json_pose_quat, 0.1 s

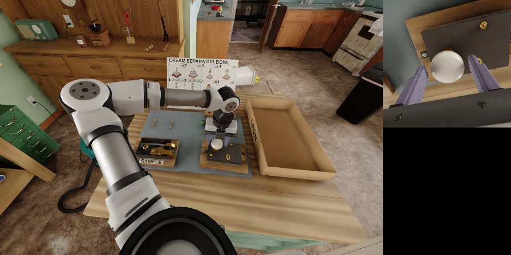R 600 -204 113, 1 0 -100, -35 -94 0, 64. Base. Camera 248 -17 613, 67 -14 -73, -21 -98 0
{"arm": {"position": [0.600, -0.204, 0.113], "rotation": [0.001, -0.984, 0.180, -0.006], "gripper": 0.064}, "base": [0.000, 0.000, 0.000]}

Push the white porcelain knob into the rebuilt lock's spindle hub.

{"arm": {"position": [0.600, -0.204, 0.134]}}
